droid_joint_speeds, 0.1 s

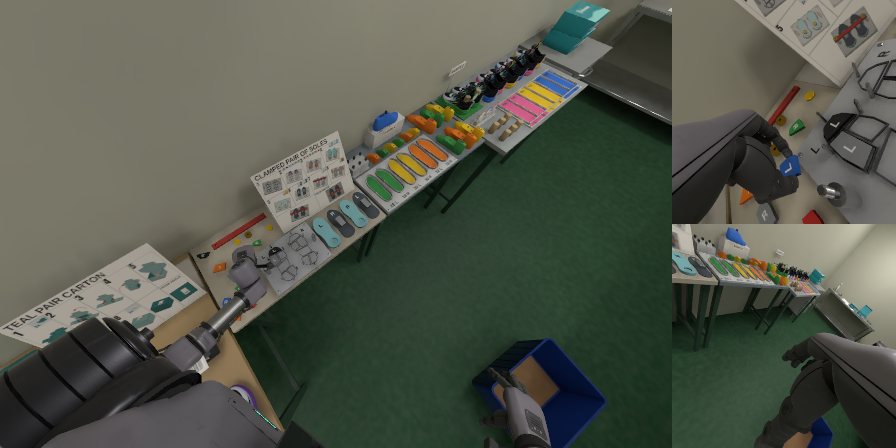R joints -51 59 133 2 -44 57, 296 -373 259, 0 0 -100, 100 0 0, 96, tips 15 -12 123, 26 105 124, 5 106 125, -16 106 122, -40 102 103. L joints -26 16 91 -28 -55 75, 259 465 64, -11 10 -99, -59 -81 -2, 12, tips 14 -26 124, 22 -64 126, 5 -44 69, -11 -41 61, -27 -38 55. Torso joints 665. Base. Head 32 64. Camera 213 33 957, 37 23 -90, 53 -85 0

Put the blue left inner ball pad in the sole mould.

[-0.03, 0.06, -0.01, -0.04, 0.03, 0.08, 0.00, 0.000, 0.000, 0.000, 0.000, 0.000, 0.000, 0.000, 0.000, 0.000, 0.000, 0.000, 0.000, 0.000, 0.000, 0.000, -0.01, 0.07, 0.18, 0.63, 0.80, -1.71, 1.00, 0.000, 0.000, 0.000, 0.000, 0.000, 0.000, 0.000, 0.000, 0.000, 0.000, 0.000, 0.000, 0.000, 0.000, 0.000, 0.000, 0.000, 0.000, 0.00, 0.00, 0.00]
